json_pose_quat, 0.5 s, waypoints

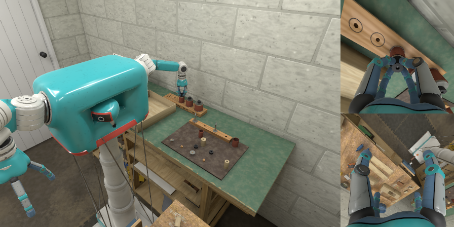R 297 -379 454, 1 -9 -100, 2 100 -9, 126, tips 0 -73 123, 72 0 123, 0 72 123, -72 0 123. L -93 740 104, 1 0 -100, 17 99 1, 19, tips 0 14 123, 14 0 122, 0 -18 123, -19 0 124. Base. Camera 775 -360 901, -55 61 -58, 75 66 -1
{"right": {"position": [0.297, -0.379, 0.454], "rotation": [0.005, 0.011, 0.999, -0.044], "gripper": 0.126, "thumb": [0.000, -0.073, 0.123], "index": [0.072, 0.000, 0.123], "middle": [0.000, 0.072, 0.123], "ring": [-0.072, 0.000, 0.123]}, "left": {"position": [-0.093, 0.740, 0.104], "rotation": [0.004, 0.085, 0.996, 0.003], "gripper": 0.019, "thumb": [0.000, 0.014, 0.123], "index": [0.014, 0.000, 0.122], "middle": [0.000, -0.018, 0.123], "ring": [-0.019, 0.000, 0.124]}, "base": [0.000, 0.000, 0.000]}

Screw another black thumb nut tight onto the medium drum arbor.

{"right": {"position": [0.298, -0.379, 0.454]}, "left": {"position": [-0.092, 0.739, 0.103], "rotation": [0.003, 0.059, 0.998, 0.002], "gripper": 0.023, "thumb": [0.000, 0.017, 0.123], "index": [0.016, 0.000, 0.123], "middle": [0.000, -0.021, 0.124], "ring": [-0.022, 0.000, 0.124]}}
